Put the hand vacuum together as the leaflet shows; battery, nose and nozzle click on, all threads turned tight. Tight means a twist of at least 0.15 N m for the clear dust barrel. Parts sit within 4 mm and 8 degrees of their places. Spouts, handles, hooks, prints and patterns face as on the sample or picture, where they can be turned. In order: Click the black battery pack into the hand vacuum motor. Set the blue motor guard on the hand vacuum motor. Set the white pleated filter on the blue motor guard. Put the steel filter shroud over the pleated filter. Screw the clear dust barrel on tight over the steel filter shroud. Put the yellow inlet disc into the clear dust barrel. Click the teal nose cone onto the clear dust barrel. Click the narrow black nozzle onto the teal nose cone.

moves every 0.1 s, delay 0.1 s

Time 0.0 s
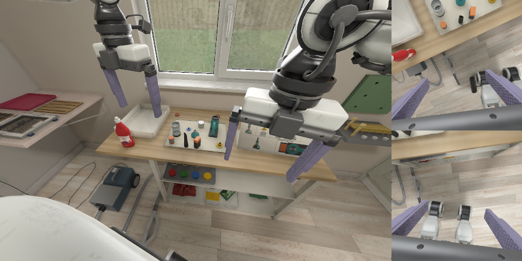C541 R537565295500600500591500459128e599509255 L457553338500600500591500459128e399488289 E524540

hold
B503500504
B512500515
B524501529
B535501543
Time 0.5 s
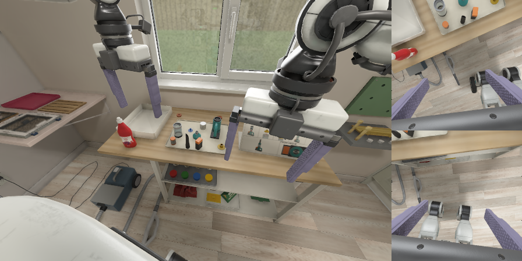C540 R537565295500600500591500459128e599510254 L457553338500600501591500459128e399488290 E524540

R499501502 L499501501 B544502555
B550503564
B555504569
L499501501 B557504571
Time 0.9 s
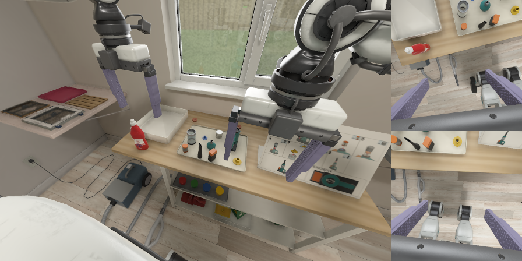C541 R536565295500600500591500459128e599509250 L456553337500600500591500459128e399488289 E524540

B556503570
B552503566
B547503560
B539502550
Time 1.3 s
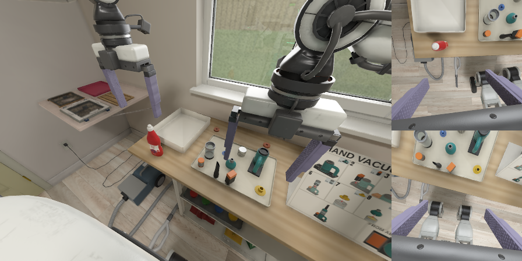C541 R536565295500600500591500459128e599509251 L456553338500600500591500459128e399488289 E524541

B530501538
B519501523
L501499499 B507500509
R501499499
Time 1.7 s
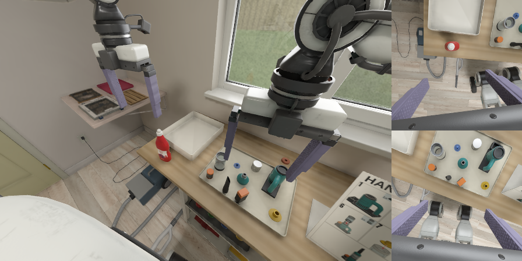C541 R536565295500600499591500459128e599509255 L456553337500600500591500459128e398488289 E524541

R501499498
hold
hold
hold
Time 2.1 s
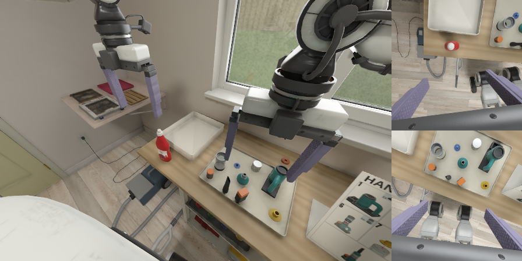C541 R537565295500600500591500459128e599509255 L457553338500600500591500459128e399488289 E524540

hold
E492500
E470501
E438503
E405505
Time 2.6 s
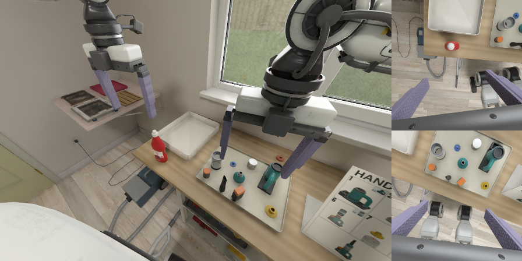C541 R532565297500600500594500465128e597509262 L449553334500600500594500465128e395488282 E521541

E380506
E369506
E372506
E389505
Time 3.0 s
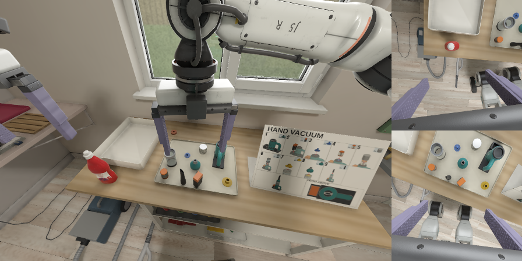C542 R495565304500600500599500515128e569509305 L404552296500600500599500515128e382488225 E492542

E420504
hold
hold
hold
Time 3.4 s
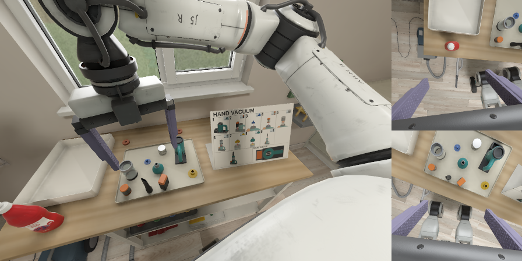C543 R470564298500600500588500547128e539509323 L387552261500600500588500547128e390487186 E472543

hold
hold
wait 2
R499507502500498500460
R499515505500495500460
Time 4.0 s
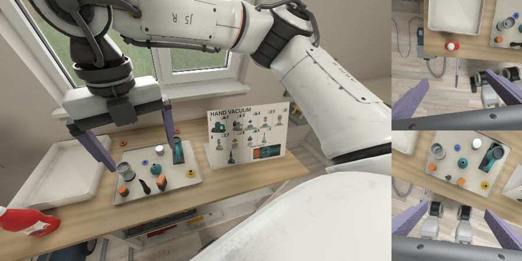C543 R469564298500600500588500548128e538509324 L387552260500600500588500548128e390487184 E472543

R499524508500491500460
R498532509500486500500
R498539510500481500460
R498542510500478500460
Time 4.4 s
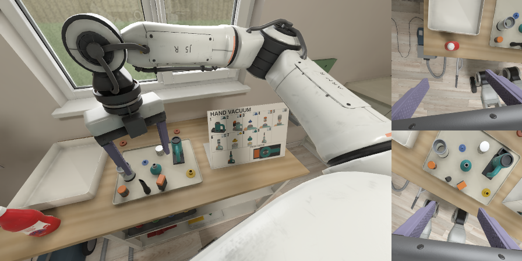C543 R468576301500600500578500563085e538515326 L387552260500600500588500548128e390487184 E472543

R498542510500477500473
R498541510501476501500
R497542510501476501500e502520503
R498542509500477500500
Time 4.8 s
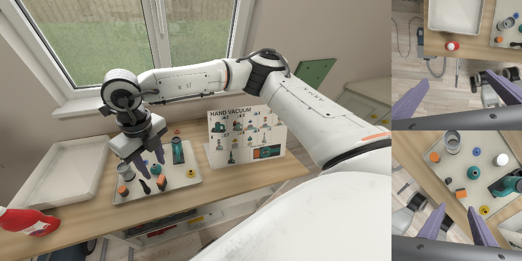C543 R467595305500600500551500586050e539526328 L387552260500600500588500548128e390487184 E472543

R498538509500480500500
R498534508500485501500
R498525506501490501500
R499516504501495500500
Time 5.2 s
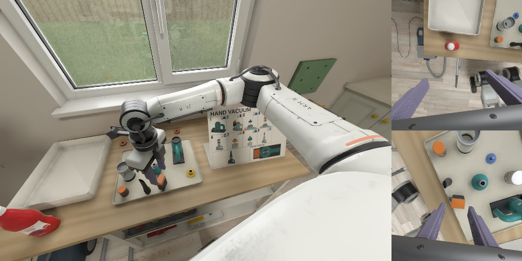C543 R467611309500600499526501597050e539535329 L387552260500600500588500548128e390487184 E472543

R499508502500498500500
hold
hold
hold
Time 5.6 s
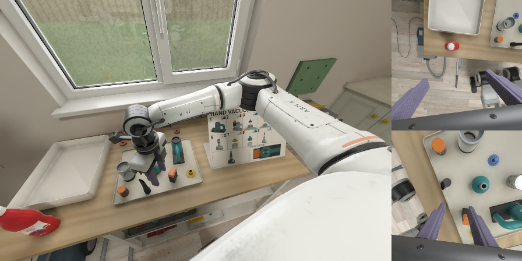C543 R466614310500600500523500597050e538537329 L387552260500600500588500548128e390487184 E472543

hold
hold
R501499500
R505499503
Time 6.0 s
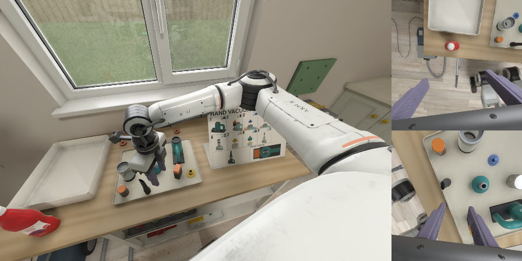C543 R466614310500600500523500597050e538537329 L387552260500600500588500548128e390487184 E472543

R510498508
R517496514500501500500
R522494518
R524497519500501500500
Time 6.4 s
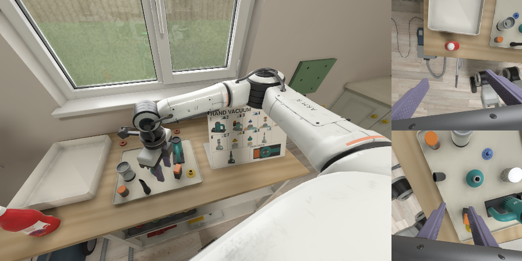C543 R472613314500600500524500597050e543536330 L387552260500600500588500548128e390487184 E472543

R523501518500502500500
R518504513
R511506508
R505504503
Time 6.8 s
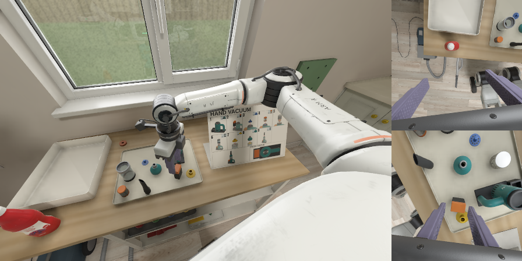C543 R480613320499600500526500597050e554536331 L387552260500600500588500548128e390487184 E472543

hold
R500500500
hold
R500501500
R499506500
R499512500
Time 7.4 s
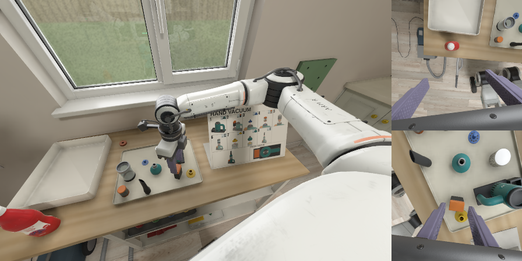C543 R482614321500600500526500597050e555537331 L387552260500600500588500548128e390487184 E472543

R499516500
R500517500
R500515500
R500511500
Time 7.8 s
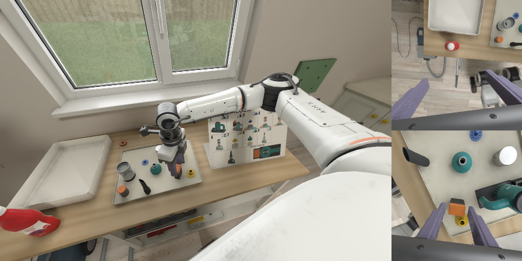C543 R481620321500600500526500597050e555540331 L387552260500600500588500548128e390487184 E472543

R500506500
R500502500
hold
R500500500500500500471
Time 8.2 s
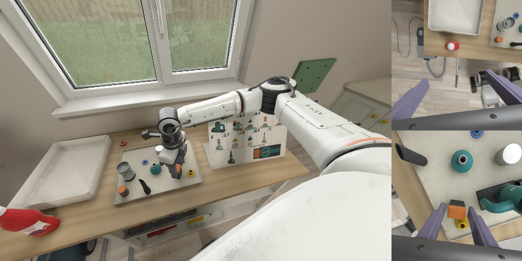C543 R481624321500600500526500597050e554541331 L387552260500600500588500548128e390487184 E472543

hold
hold
hold
hold
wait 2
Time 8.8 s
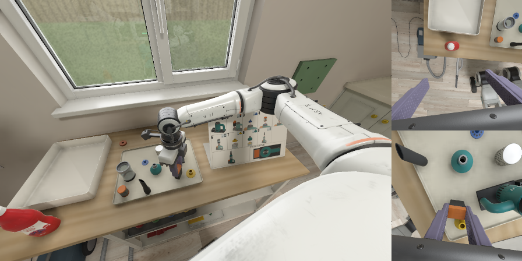C543 R481624321500600500526500597035e554541331 L387552260500600500588500548128e390487184 E472543

hold
R500492500500501500500
R500483501500503500500
R499472504500508500500
R499464507500513499500e500480501
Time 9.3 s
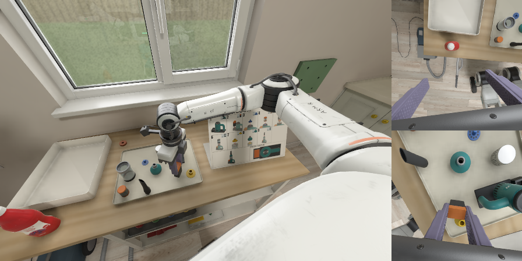C543 R481619322500600500529500596035e555540331 L387552260500600500588500548128e390487184 E472543

R498460514500519499500e501479500
R497461522500523500500e500480499
R496466529500526500500
R495471533500527500500
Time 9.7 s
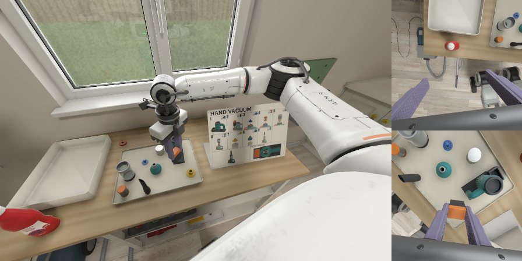C543 R480601329500600500557500582035e555530331 L387551259500600500588500548128e390487184 E472543

R495478536500527500500
R495483539501527500500
R494489542501526500500
R494495543501525500500
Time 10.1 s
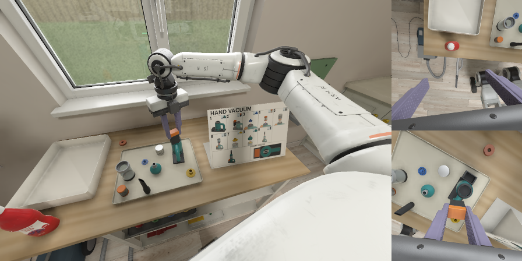C543 R478592346500600500585500553035e552526330 L387551260500600500588500548128e391487184 E472543

R495505540501522500500
R495513534501518500500
R497522523501513500500
R498529511501508500500
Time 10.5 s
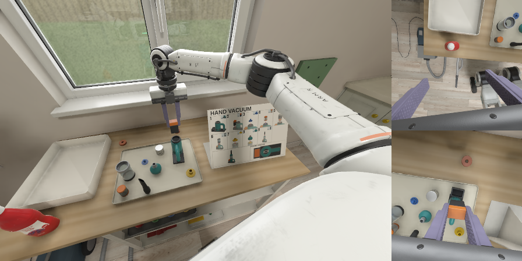C543 R476593360500600499597500526035e544527329 L387551260500600500588500548128e391487184 E472543

R499534504
R500535501501501501500
R500529500
R500519500500500500500
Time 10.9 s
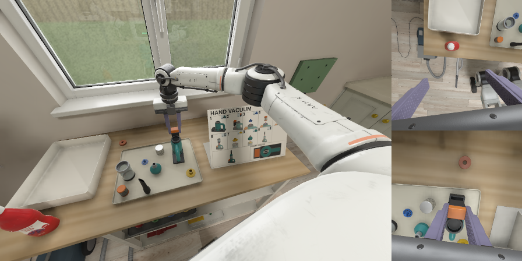C543 R475609363500600500598500518035e542534330 L387551260500600500588500548128e391487184 E472543

R500509500
hold
hold
hold
hold
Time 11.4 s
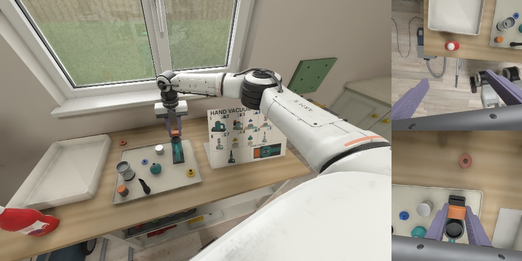C543 R475613363500600500598500518035e542537330 L387551260500600500588500548128e391487184 E472543

R500505500502501500500
R501511500504501501500
R501514499503501501500
R501514500
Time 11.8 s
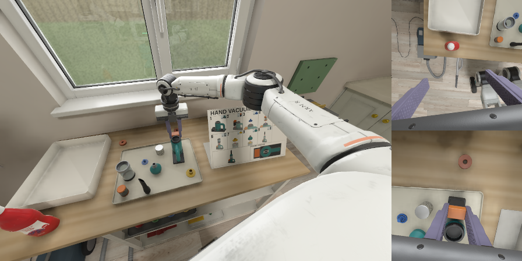C543 R476616363499600504598500517035e543538330 L387551260500600500588500548128e391487184 E472543

R500517500
R500523500
R501529499
R502533499
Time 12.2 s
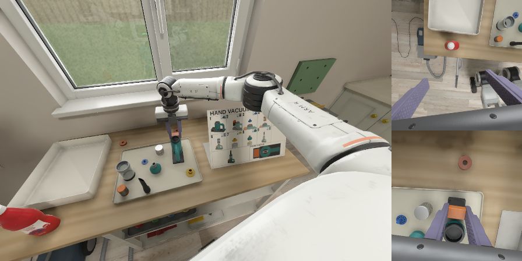C543 R475616365499600506599500517035e543539331 L387551260500600501588500548128e390487185 E472543

R502534499
hold
hold
hold
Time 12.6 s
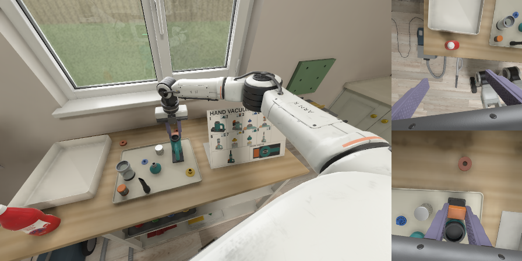C543 R474616365499600507599500517035e543539331 L387551260500600501588500548128e390487186 E472543

R503525498
R503515498
R502507499
R502500499
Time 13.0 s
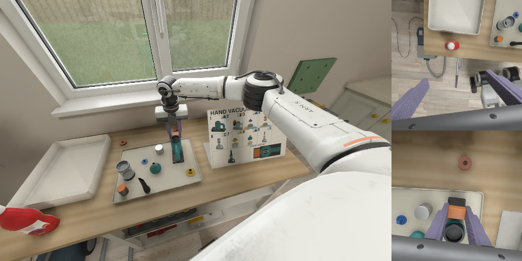C543 R475616364499600506599500517035e543538330 L387551260500600500588500548128e390487185 E472543

R501496502496501499500
R499493505495502499500
R498495503
hold
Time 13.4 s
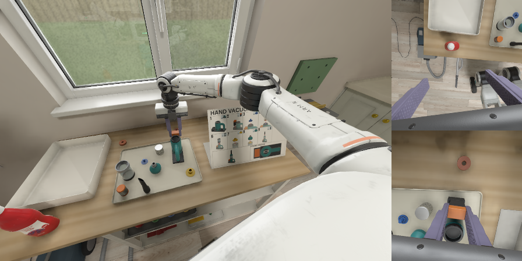C543 R475614365500600500599500515035e541538329 L387551260500600500588500548128e391487184 E472543

hold
hold
R500501499500499500500
R499503497500498500500
R499503497500497500500
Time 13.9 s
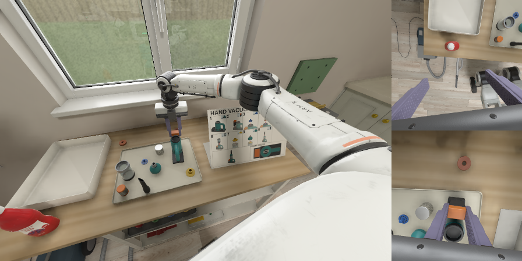C543 R475614365500600500599500516035e541538329 L387551260500600500588500548128e391487184 E472543

R500502498
R500501499500499500500
R500501499
hold
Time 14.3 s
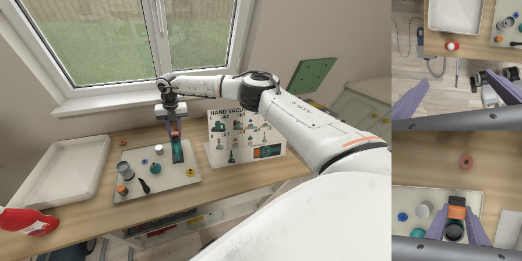C543 R475615364500600501598500519035e541538329 L387551260500600500588500548128e391487184 E472543

hold
R501501500500501500500
R501503500499502500500
R501508500
R500512500
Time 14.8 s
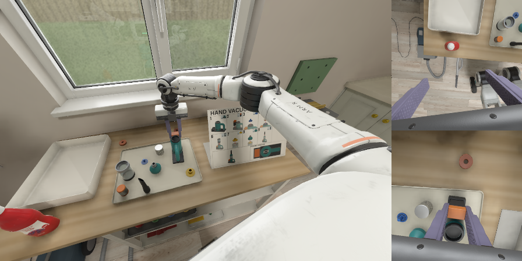C543 R475616364500600500598500517035e541539329 L387551260500600500588500548128e391487184 E472543

R500514500
R500518500
R500522500
R500520500
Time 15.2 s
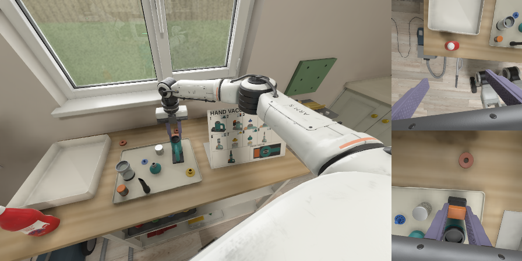C543 R475619364500600500599500517035e540541329 L387551260500600500588500548128e390487185 E472543

R501521500
hold
hold
hold
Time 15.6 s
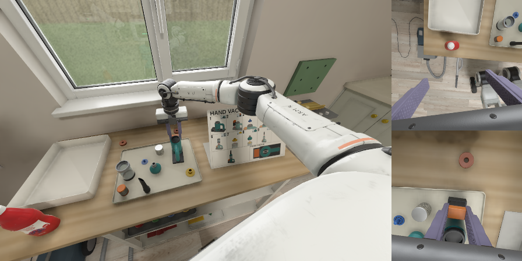C543 R475620365500600500599500517035e539541330 L387551260500600500588500548128e390487185 E472543

R501521500
R500523500
hold
hold
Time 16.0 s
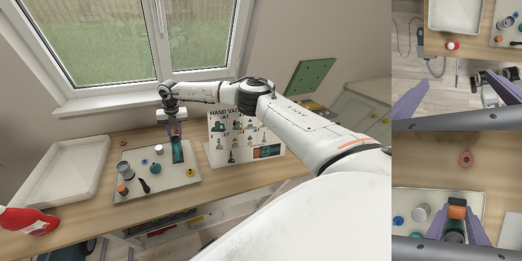C543 R475621365500600500599500517035e539542330 L387551260500600500588500548128e390487185 E472543

R501521500
hold
R501520500
R501514500
R501509500
R501505500
R501502500500500500510
